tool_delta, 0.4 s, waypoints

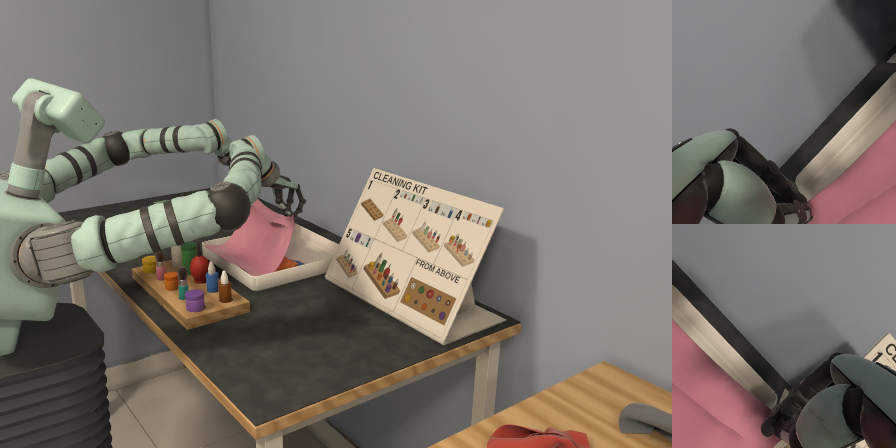R -115 497 1573, 8 99 6, 81 -10 57, 0, tips 9 42 100, 17 33 102, 4 52 103. L -216 493 1743, 9 99 6, -81 11 -57, 0, tips 15 -28 104, 17 -35 103, 6 -37 105. Base. Camera 1461, 0 32 95, 100 0 0

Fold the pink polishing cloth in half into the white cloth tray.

R500529536493500500501t506513494i499491494m500495498 L500471537507500500501t500482493i499508496m498506496 B500500500
